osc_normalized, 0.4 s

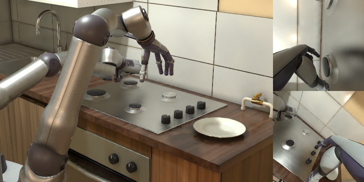R 538 -185 197, 0 0 -100, 100 0 0, 106, tips 16 -12 136, 28 115 137, 5 116 138, -18 116 134. L 861 206 40, 47 58 -67, -83 55 -11, 58, tips 17 4 137, 27 -106 138, 6 -37 98, -11 -30 88. Camera -714 -1162 654, 73 61 -31, 65 -76 0

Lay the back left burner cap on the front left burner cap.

[0.000, 0.000, 0.000, 0.000, 0.000, 0.000, -1.00, 0.000, 0.000, 0.000, 0.000, 0.000, 0.000, 0.000, 0.000, 0.000, 0.000, 0.000, 0.000, -0.001, -0.006, -0.025, 0.000, 0.000, -0.014, -0.11, 0.000, 0.000, 0.000, 0.000, 0.000, 0.000, 0.000, 0.000, 0.000, 0.000, 0.000, 0.000]
